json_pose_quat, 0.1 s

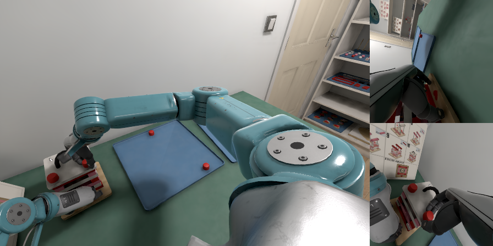R 556 -225 142, 0 -1 -100, 100 1 0, 25, tips 15 27 124, 24 66 125, 7 68 125. L 540 -167 23, 46 -22 -86, 40 92 -2, 46, tips 10 -5 123, 13 -89 125, 6 -43 73. Base. Head -59 37. Camera 118 -73 559, 41 -68 -60, -86 -52 0
{"right": {"position": [0.556, -0.225, 0.142], "rotation": [0.001, 0.704, 0.710, -0.004], "gripper": 0.025, "thumb": [0.015, 0.027, 0.124], "index": [0.024, 0.066, 0.125], "middle": [0.007, 0.068, 0.125]}, "left": {"position": [0.540, -0.167, 0.023], "rotation": [0.258, 0.194, 0.944, -0.062], "gripper": 0.046, "thumb": [0.010, -0.005, 0.123], "index": [0.013, -0.089, 0.125], "middle": [0.006, -0.043, 0.073]}, "base": [0.000, 0.000, 0.000], "head": [-1.028, 0.649]}

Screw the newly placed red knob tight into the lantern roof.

{"right": {"position": [0.559, -0.226, 0.141], "rotation": [-0.002, 0.533, 0.846, 0.000], "gripper": 0.027, "thumb": [0.016, 0.026, 0.124], "index": [0.024, 0.068, 0.125]}, "left": {"position": [0.539, -0.164, 0.013], "rotation": [0.252, 0.196, 0.946, -0.056], "gripper": 0.045, "thumb": [0.016, -0.005, 0.124], "index": [0.015, -0.087, 0.126], "middle": [0.006, -0.043, 0.072]}, "head": [-1.025, 0.649]}
